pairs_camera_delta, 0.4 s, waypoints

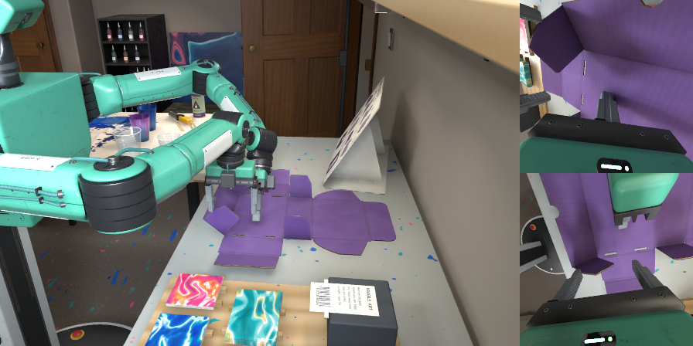R -67 84 1056, 1 89 45, 99 5 -11, 95. L -9 118 1150, -6 99 -15, 12 16 98, 0. Base. Camera 598, -2 -91 -41

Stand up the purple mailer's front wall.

R: position x=+47 y=+7 z=-4 rotation rx=-0.2 ry=+0.5 rz=-0.7 grip=-1 | L: position x=+0 y=+11 z=+5 rotation rx=+0.7 ry=-0.1 rz=+0.4 | base forward=+0 left=+0 turn_left=+0.0
